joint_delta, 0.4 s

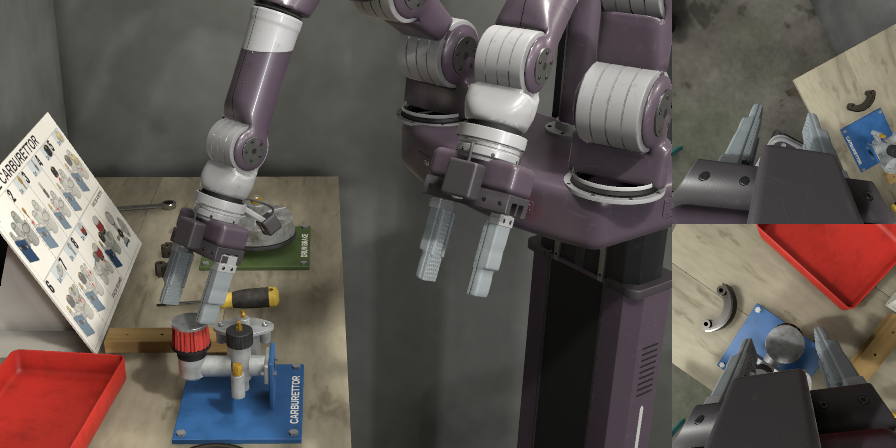R joints -12 46 11 98 1 0 -2, 556 -81 976, 41 9 -91, 22 -98 0, 69. L joints 20 -8 39 102 1 22 0, 443 324 1153, 39 14 -91, 33 -94 0, 49. Torso joints 818. Base. Camera 1027 1010 1583, -50 -78 -39, -84 54 0

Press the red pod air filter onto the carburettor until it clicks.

R515404473545491609514511 L500501500499500500501500 B500500500
